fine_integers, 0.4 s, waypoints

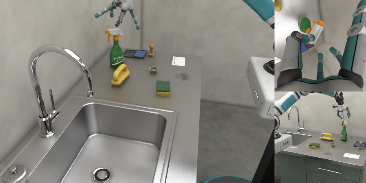R 804 -315 269, 44 -18 -88, 33 -88 34, 59, tips 0 -37 146, 111 -36 131, 23 31 147, -22 30 146, -112 -36 129. Camera 396 866 607, 20 -82 -53, -97 -25 1
80419,-31520,26905,27415,5821,5840,5916,0,-3680,14629,11140,-3629,13052,2303,3149,14661,-2175,2984,14642,-11242,-3641,12947

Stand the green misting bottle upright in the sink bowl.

80867,-31290,24939,28221,8872,7622,4641,0,-3196,14528,11141,-3629,13052,1995,2771,14558,-1906,2556,14542,-11106,-3599,13083
